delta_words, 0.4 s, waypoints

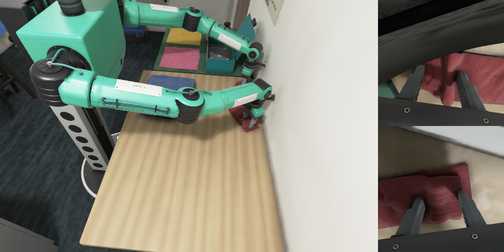R 318 781 679, 0 100 1, 35 1 -94, 52. L 355 785 978, 0 100 -1, -54 -1 -84, 49. Base. Camera 804, 2 77 63, 100 -3 0

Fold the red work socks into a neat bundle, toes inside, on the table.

R left 10 up 48 near 9 cw 1 L left 2 near 2 tipnear 2 close 4
